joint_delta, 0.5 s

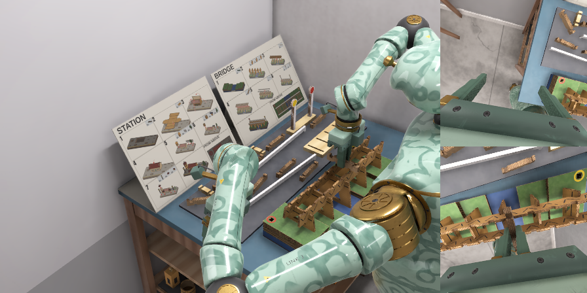R joints 120 37 -113 132 120 -86 118, 362 -136 154, 0 0 -100, -4 -100 0, 11. L joints 73 67 -50 130 125 -126 101, 426 300 204, 20 0 -98, -1 -100 0, 110. Torso joints 272. Base. Camera -144 908 1037, 55 -59 -59, -75 -66 -5

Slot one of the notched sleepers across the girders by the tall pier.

R491499496498488503501497 B500500500
